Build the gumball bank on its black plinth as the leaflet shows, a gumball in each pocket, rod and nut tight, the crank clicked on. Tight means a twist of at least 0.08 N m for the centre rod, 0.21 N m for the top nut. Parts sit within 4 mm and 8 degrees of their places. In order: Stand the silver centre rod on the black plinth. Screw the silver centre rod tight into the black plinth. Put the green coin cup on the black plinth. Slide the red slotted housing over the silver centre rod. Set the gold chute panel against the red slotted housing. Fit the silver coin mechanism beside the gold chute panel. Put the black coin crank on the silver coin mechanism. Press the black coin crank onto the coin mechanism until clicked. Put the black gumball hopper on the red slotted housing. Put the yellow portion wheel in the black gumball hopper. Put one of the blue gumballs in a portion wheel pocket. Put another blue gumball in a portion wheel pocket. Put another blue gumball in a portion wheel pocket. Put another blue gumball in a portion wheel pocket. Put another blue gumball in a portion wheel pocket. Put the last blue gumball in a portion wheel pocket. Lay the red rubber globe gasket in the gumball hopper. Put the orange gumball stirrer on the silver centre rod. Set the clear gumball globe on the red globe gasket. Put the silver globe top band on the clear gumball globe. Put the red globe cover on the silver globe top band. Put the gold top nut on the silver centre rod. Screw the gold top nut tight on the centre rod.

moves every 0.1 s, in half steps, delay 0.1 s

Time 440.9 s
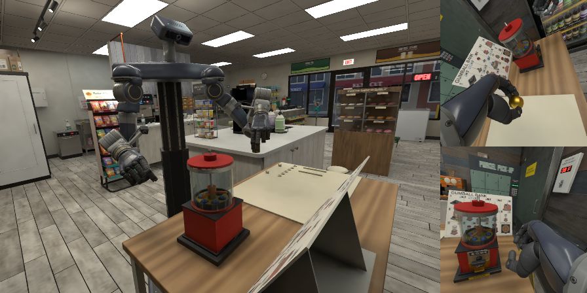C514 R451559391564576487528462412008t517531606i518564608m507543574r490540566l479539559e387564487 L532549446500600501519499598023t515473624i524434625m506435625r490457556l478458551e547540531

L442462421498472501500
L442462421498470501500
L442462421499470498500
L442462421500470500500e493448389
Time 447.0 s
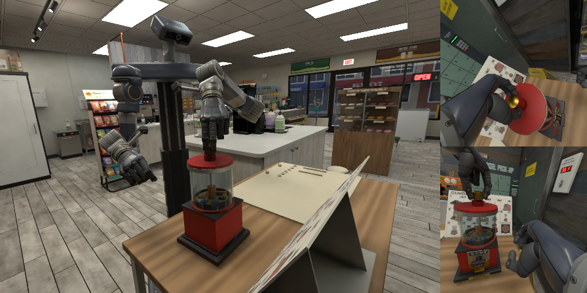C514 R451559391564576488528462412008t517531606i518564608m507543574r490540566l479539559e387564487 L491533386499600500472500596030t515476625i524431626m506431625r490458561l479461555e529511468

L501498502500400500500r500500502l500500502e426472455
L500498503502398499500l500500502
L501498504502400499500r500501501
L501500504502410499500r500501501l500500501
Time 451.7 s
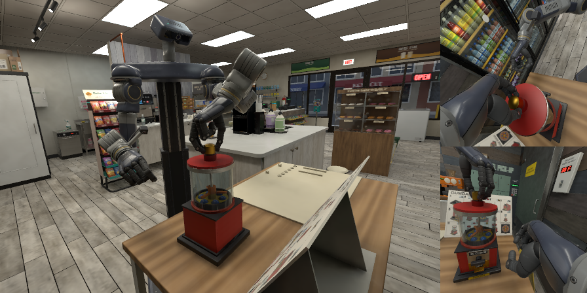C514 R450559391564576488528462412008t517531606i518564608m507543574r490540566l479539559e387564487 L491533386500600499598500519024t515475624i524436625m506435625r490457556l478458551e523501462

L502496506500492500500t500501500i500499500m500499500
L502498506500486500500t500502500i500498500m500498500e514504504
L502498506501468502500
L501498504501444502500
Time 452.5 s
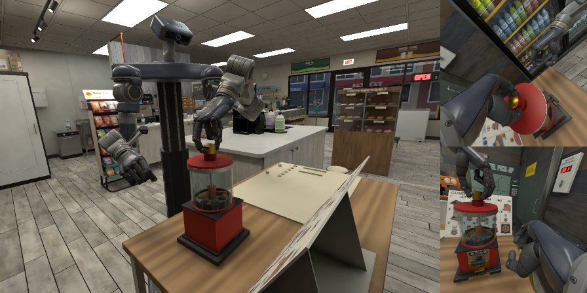C514 R451559391564576488528462412008t517531606i518564608m507543574r490540566l479539559e387564487 L491533386501600501562499578029t515476624i524433625m506432626r490457556l478458551e535512472

L498498501498400501500m500502499
L500500500500400500500
L501500502500400500500i500501500
L498498501500400500500e452476462
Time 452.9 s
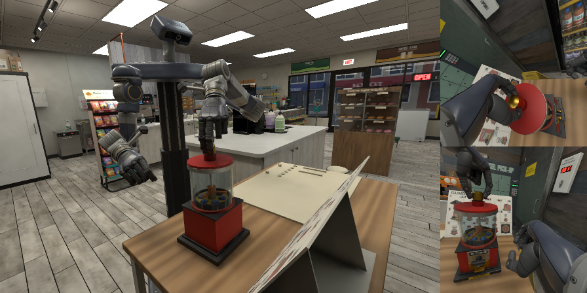C514 R451559391564576488528462412008t517531606i518564608m507543574r490540566l479539559e387564487 L491533386500600500491500600029t515476624i524432625m506432625r490457556l478458551e532511470

L500498503502400499500i500502500
L500498503502400499500
L500498503500400500500
L500498503500400500500
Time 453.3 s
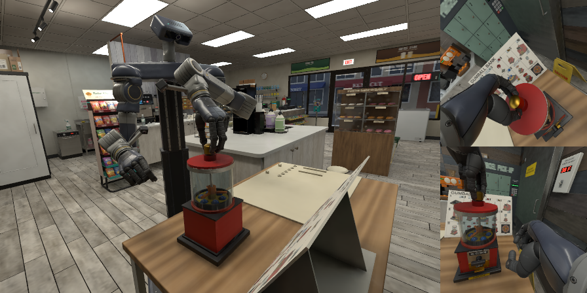C514 R451559391564576488528462412008t517531606i518564608m507543574r490540566l479539559e387564487 L492533386500600500425500566028t514476624i524434625m506433625r490457556l478458551e517506461

L500500503503410500500e409458469
L501500504503422500500t501498499
L502498506502438499500i500499500
L501498504499466498500
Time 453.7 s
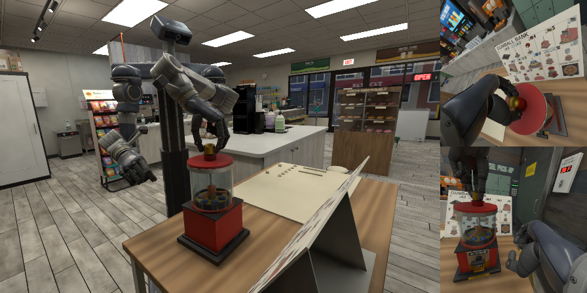C514 R450559391564576488528462412008t517531606i518564608m507543574r490540566l479539559e387564487 L492533386499600501400499507028t514476624i524434625m506433625r490457556l478458551e499498456

Lt501498500
hold
hold
L503500503501504502500t500501500i500504500m500504500r500502510l501503509
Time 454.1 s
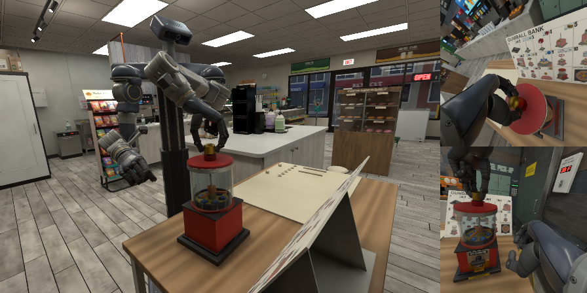C514 R450559391564576488528462412008t517531606i518564608m507543574r490540566l479539559e387564487 L492533386500600500400500497028t515476624i524433625m506433625r490457556l478458551e497497455

L501500504501508502500
L501500504500506500500i500504500m500504500
L501500504500506500500i500499500m500499500
L501500504500510500500t500494499i499501499m500502499
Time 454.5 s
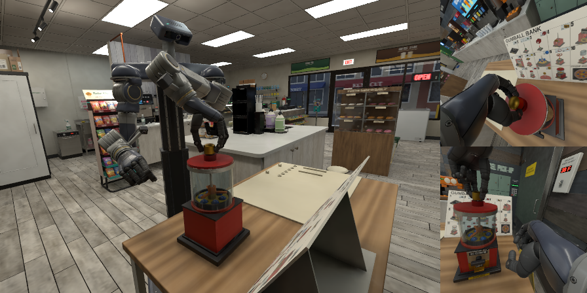C514 R450559391564576488528462412008t517531606i518564608m507543574r490540566l479539559e387564487 L492533386500600500400500501027t515477624i524436625m506436625r490459565l479461559e499498456

L501500504500514500500t501488498i499504499m500504498r500500497l500500498
L500498503500526500500t501486497i499506498m500506497l501500497
L501498504500542500500m500506498r500500497
L503498503500558500500t499488497i499507498m500507498r500500497l501499497
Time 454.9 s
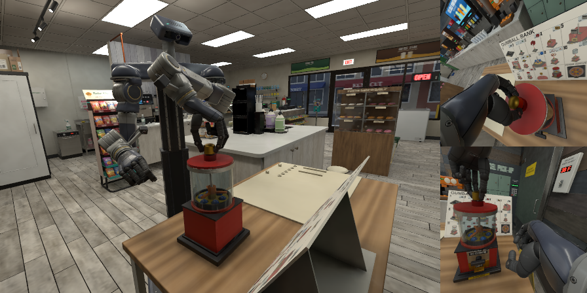C514 R450559391564576488528462412008t517531606i518564608m507543574r490540566l479539559e387564487 L491533386500600501402500518024t516475624i523436625m506436625r490459563l479461557e505502457

L501498502498572501500e572524520
L500498503498588501500r500500497l500500498
L500498506500600500500r500499497l500500498
L500498506500604500500e580524542
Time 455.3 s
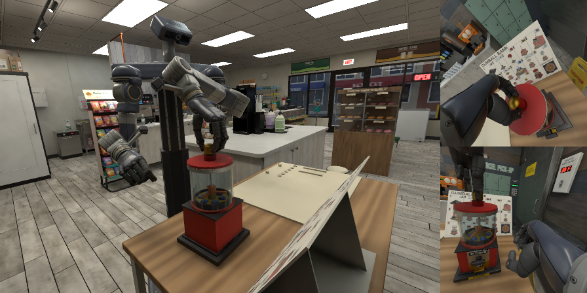C514 R450559391564576488528462412008t517531606i518564608m507543574r490540566l479539559e387564487 L491533386500600501429500571024t516475624i523436625m507436625r490459560l479461554e522508464

L498498504500604503500r500499498l500499498
L500498506500604503500
L500498506498604501500r499499498e539514530
L500498506498602501500
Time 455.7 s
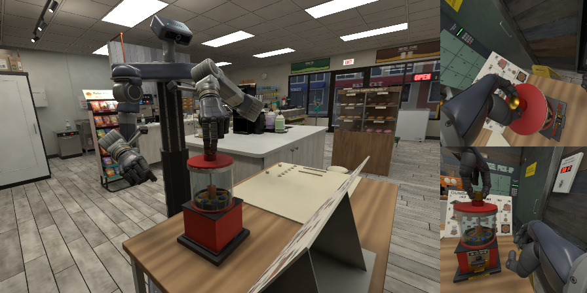C514 R451559391564576488528462412008t517531606i518564608m507543574r490540566l479539559e387564487 L491533386501600501501499600024t516474624i524436625m507436625r490458557l479460552e535512472

L500498506500600503500m499507497r500499499l500499499
L500498506501600502500
L500498506500600500500
L501496507500592503500
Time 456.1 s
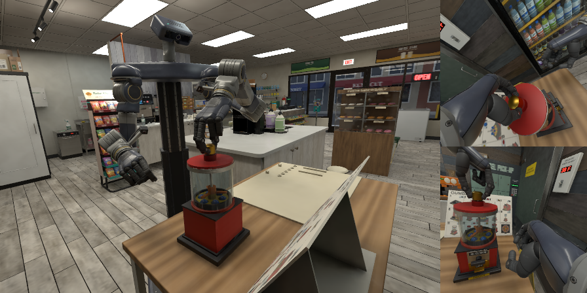C514 R450559391564576488528462412008t517531606i518564608m507543574r490540566l479539559e387564487 L491534386502600500570499571024t515474624i523436625m506435625r490457556l478459551e533510470

L502498506501582502500
L501498504500572500500
L500496506500544500500
hold
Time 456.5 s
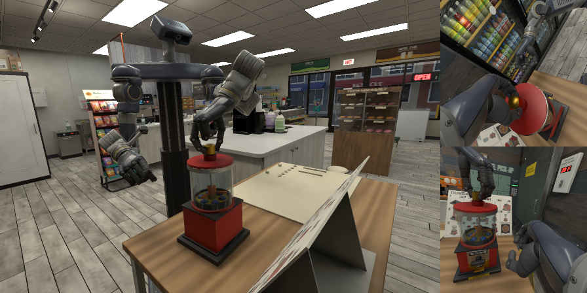C514 R450559391564576488528462412008t517531606i518564608m507543574r490540566l479539559e387564487 L491533386501600499598500521024t515474624i523436625m506435625r490457556l478459551e523501462

hold
hold
L501496504500500500500
Lt499491498i500505499m500506498
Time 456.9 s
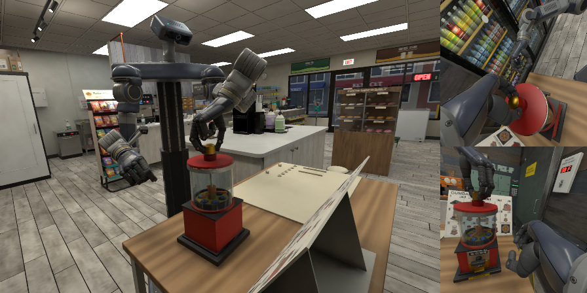C514 R451559391564576488528462412008t517531606i518564608m507543574r490540566l479539559e387564487 L491533386501600499598500518024t515474624i523436625m506435625r490457556l478459551e522500462

L500496506500498500500t500497500i500502500m500502500
L501498507500496500500t500501500i500499500m500499500
L502498506500494500500t500501500i499498500m500498500
L501498504500488500500
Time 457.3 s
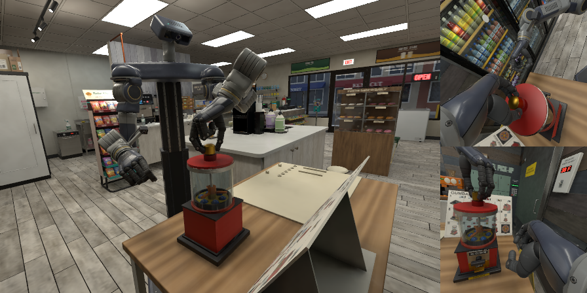C514 R450559391564576488528462412008t517531606i518564608m507543574r490540566l479539559e387564487 L491533387500600500598500520027t515476624i524435625m506434626r490457556l478459551e523501463

L500500503500468500500e531518518
L500500503500444500500t500498500
L501500504500422500500
L503500503500408500500
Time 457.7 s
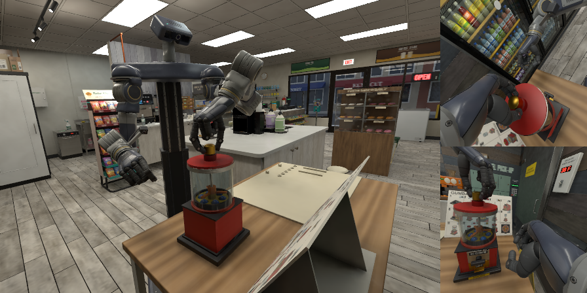C514 R450559391564576488528462412008t517531606i518564608m507543574r490540566l479539559e387564487 L491533386501600500587499550028t515475624i523434625m506432626r490457556l478459551e532508469

L501498502500402500500i500501499m500502499
L498498501500400500500
L498500501501400502500i500502499m500502499
L501498502500400500500i500502500m500503499e486490486
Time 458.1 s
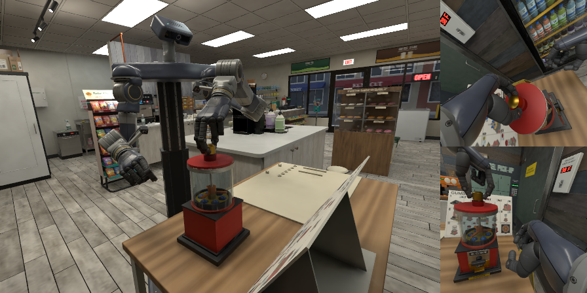C514 R451559391564576488528462412008t517531606i518564608m507543574r490540566l479539559e387564487 L491533386501600501530499595027t515474624i523433625m506432625r490457556l478459551e536512473

L501498502500400500500i500502500
L501498502500398500500
L500500503500400500500i500503500e437474456
L498500501500400500500t501499499
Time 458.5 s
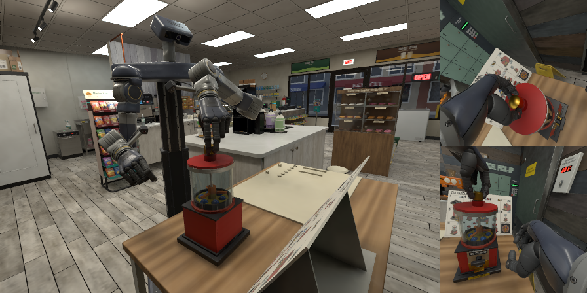C514 R451559391564576488528462412008t517531606i518564608m507543574r490540566l479539559e387564487 L492533386500600501455499589027t514476624i524434625m506434625r490457556l478459551e526508465

L501498502502400499500t502498499
L500498503502402499500
L500500503502410499500t502497499i499501499m500499500
L501500504500420500500
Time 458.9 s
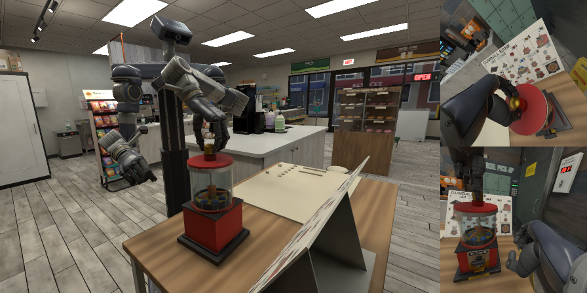C514 R450559391564576488528462412008t517531606i518564608m507543574r490540566l479539559e387564487 L492533386500600500406499535027t515476624i524435625m506435624r490457556l478459551e507502457

L501500504500438500500t501496499
L502498506502468499500
Lm500501501
L502498506t500496500
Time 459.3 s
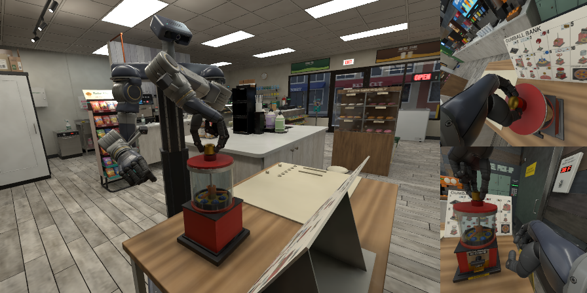C514 R450560391564576488528462412008t517531606i518564608m507543574r490540566l479539559e387564487 L492533386500600501400500499027t516475623i523435625m506433625r490457556l478459551e497497455

hold
L501500504498500501500t500498500i500499500m500502499r500502510l501502508
Lt500493499i500502500m500504498r500502508l501502506
L501500504497502500500t500488498i499505499m500506497r500500502l500500502
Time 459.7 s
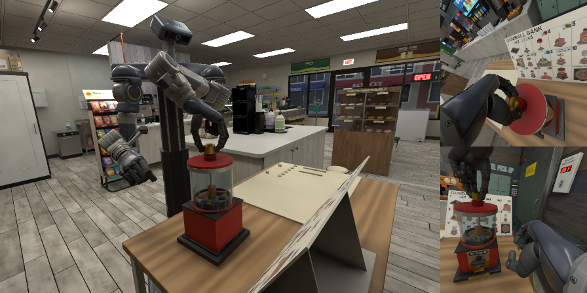C514 R450559391564576488528462412008t517531606i518564608m507543574r490540566l479539559e387564487 L492533386500600500400500499027t516475624i523434625m506434625r490459562l479460556e497497455

L501498504497504500500r500500497l500500498
L502498506500506500500t500488498i499506499m500507498r500500497l501500498e511498501
L502500506500510500500t500488497i500507499m500508498r500500497l501499498
L501498504500518500500l500499498
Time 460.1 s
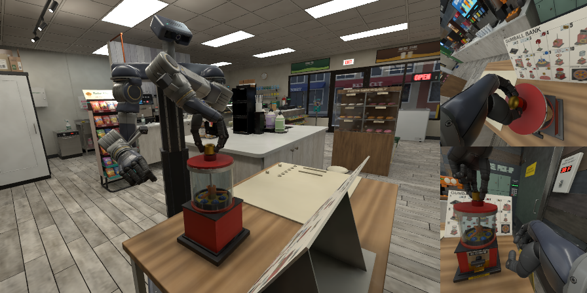C514 R450559391564576488528462412008t517531606i518564608m507543574r490540566l479539559e387564487 L492533386500600499400500503024t516474624i523435625m506434625r490459560l479460555e500498456

L501500504500532500500r500499497l500500498
L501500504500546500500l500500498
L501498504500562500500
L501500504501578502500r499499498l500499499e579524525
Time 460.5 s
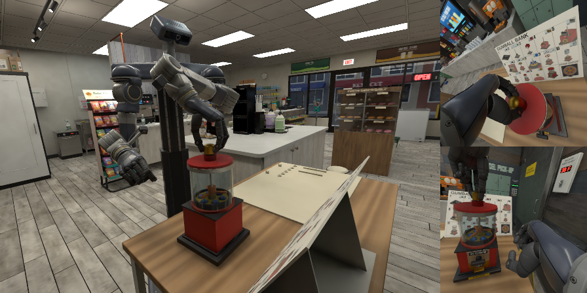C514 R450559391564576488528462412008t517531606i518564608m507543574r490540566l479539559e387564487 L491533386500600500405500531023t517473624i524436625m506435625r491458557l479460552e510503458

L501500504501592502500
L500498503498602501500
L500498503498604501500e580524545
L500498506498604501500
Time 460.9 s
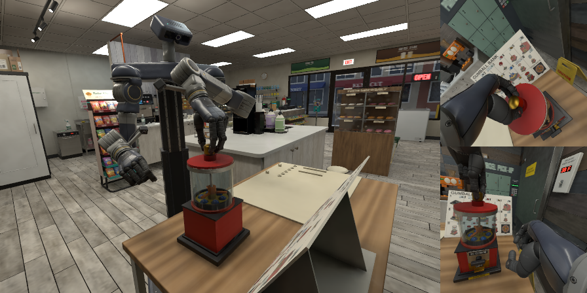C514 R450559391564576488528462412008t517531606i518564608m507543574r490540566l479539559e387564487 L491533386500600500449500586023t517473624i524436625m506434625r490458556l478459551e529508467

L500498506500606503500
L498498504500604503500
L498498504498600501500e520498515
L500498506498596501500
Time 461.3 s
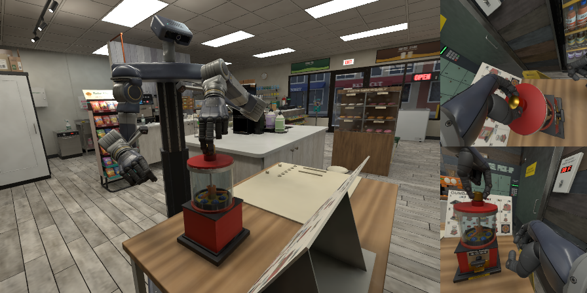C514 R451559391564576488528462412008t517531606i518564608m507543574r490540566l479539559e387564487 L491534386500600501525499597023t517473624i524436625m506434626r490458556l478459551e537511473

L501498504498594501500e489480483
L501498504501594502500t498489497r500499500
L501496504501588502500
L500498503500580503500
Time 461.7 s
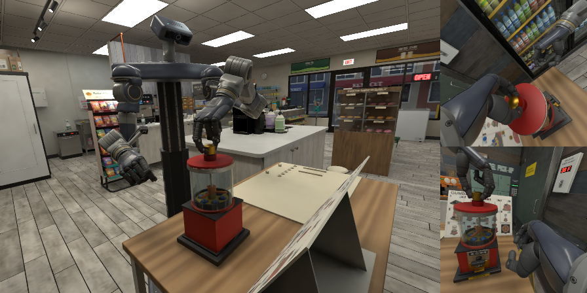C514 R450559391564576487528462412008t517531606i518564608m507543574r490540566l479539559e387564487 L491534386501600501583499556023t517473624i524436625m506434626r490457556l478459551e531506468

L498498504498570501500
L500496506498540501500
L498496504500512500500
hold
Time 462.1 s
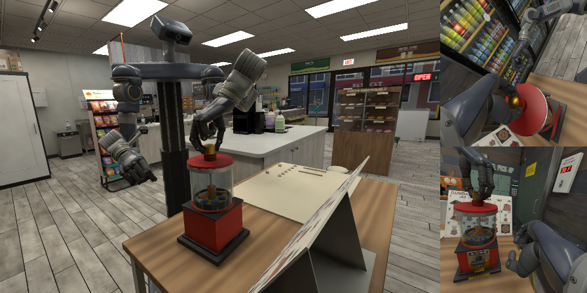C514 R450559391564576488528462412008t517531606i518564608m507543574r490540566l479539559e387564487 L491533387500600500598500520023t517473624i524436625m506434626r490457556l478459551e523499462

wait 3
L498496504
hold
hold
Lt499492498i499503499m500505498
L498496504500496500500t500498500i500501500m500502500
